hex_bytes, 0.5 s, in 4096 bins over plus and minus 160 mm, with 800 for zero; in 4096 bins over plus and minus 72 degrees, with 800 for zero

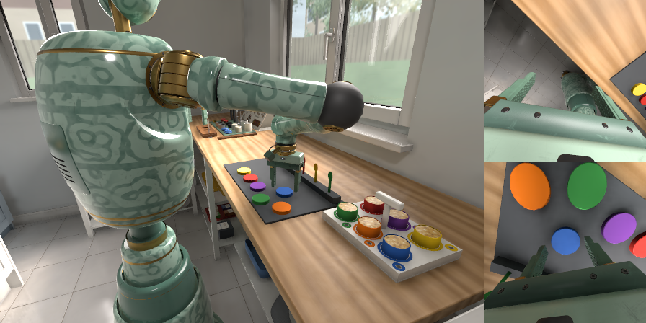R 130 380 741, 0 100 0, -85 0 52, 72. L -236 232 1192, 0 100 0, 75 0 -66, 110. Base. Camera 419, -2 36 93, 100 4 0

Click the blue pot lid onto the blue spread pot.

8038018D3800800800592800800800800800800000800800800
